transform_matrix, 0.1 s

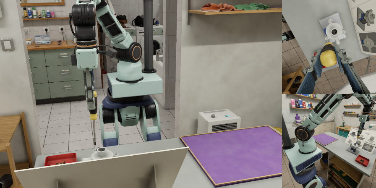R 554 -227 298, 0 0 -100, 99 -11 0, 31. Base. Camera 1452 -252 636, -92 20 -34, 22 97 -2
matrix: 0.114 0.994 0.003 0.554 0.994 -0.114 -0.005 -0.227 -0.004 0.003 -1.000 0.298; gripper: 0.031
base: 0.000 0.000 0.000

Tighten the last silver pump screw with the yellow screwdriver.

matrix: -0.278 0.961 0.004 0.580 0.961 0.278 -0.002 -0.225 -0.003 0.003 -1.000 0.311; gripper: 0.000
